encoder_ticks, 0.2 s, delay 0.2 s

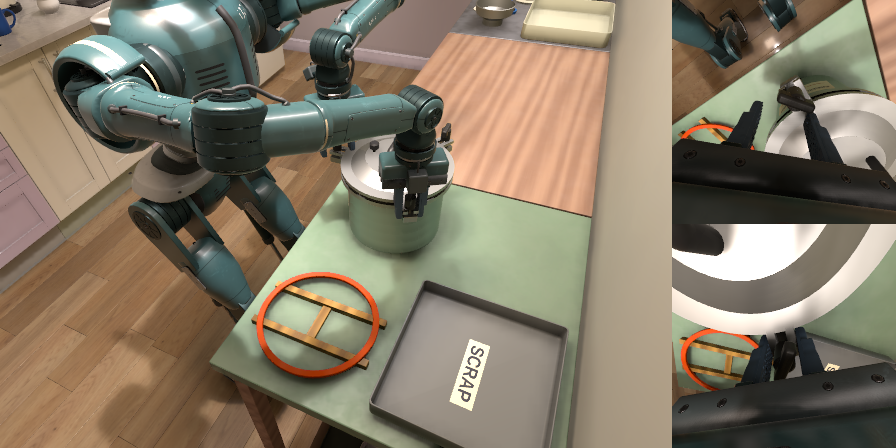R joints 101 14 -110 81 -77 76 122, 502 -40 921, 0 -1 -100, 86 50 0, 29. L joints 102 26 -99 126 96 -81 53, 310 55 952, 0 1 -100, 70 71 1, 51. Torso joints 376. Base. Camera 671 -633 1486, -34 63 -70, 90 44 -5
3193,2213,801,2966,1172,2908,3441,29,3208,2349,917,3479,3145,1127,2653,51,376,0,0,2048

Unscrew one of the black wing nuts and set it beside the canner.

3193,2213,801,2966,1172,2908,3442,0,3226,2384,906,3551,3144,1140,2687,51,376,0,0,2048
